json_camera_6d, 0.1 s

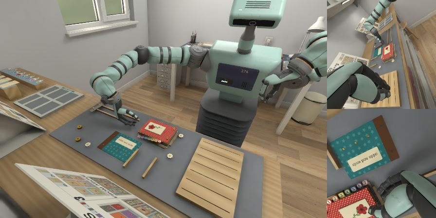R -128 50 699, 89 44 10, -39 67 63, 28, tips 12 19 105, 17 60 105, 2 59 105. L 361 -37 562, -1 81 59, 100 -2 6, 0, tips 12 -34 104, 18 -42 105, 4 -41 105. Base. Camera 1345, 2 -81 -58
{"right": {"position": [-0.128, 0.050, 0.699], "rotation": [-0.210, 0.600, -0.772, -0.394, 0.671, 0.629], "gripper": 0.028, "thumb": [0.012, 0.019, 0.105], "index": [0.017, 0.060, 0.105], "middle": [0.002, 0.059, 0.105]}, "left": {"position": [0.361, -0.037, 0.562], "rotation": [-0.060, -0.587, 0.807, 0.998, -0.023, 0.057], "gripper": 0.000, "thumb": [0.012, -0.034, 0.104], "index": [0.018, -0.042, 0.105], "middle": [0.004, -0.041, 0.105]}, "base": [0.000, 0.000, 0.000]}

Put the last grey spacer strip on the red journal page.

{"right": {"position": [-0.153, 0.031, 0.712], "rotation": [-0.243, 0.610, -0.754, -0.517, 0.576, 0.633], "gripper": 0.028, "thumb": [0.013, 0.019, 0.105], "index": [0.017, 0.060, 0.105], "middle": [0.003, 0.059, 0.105]}, "left": {"position": [0.361, -0.037, 0.563], "rotation": [-0.060, -0.587, 0.807, 0.998, -0.022, 0.058], "gripper": 0.000, "thumb": [0.013, -0.038, 0.103], "index": [0.018, -0.039, 0.104], "middle": [0.004, -0.040, 0.104]}, "base": [0.000, 0.000, 0.000]}
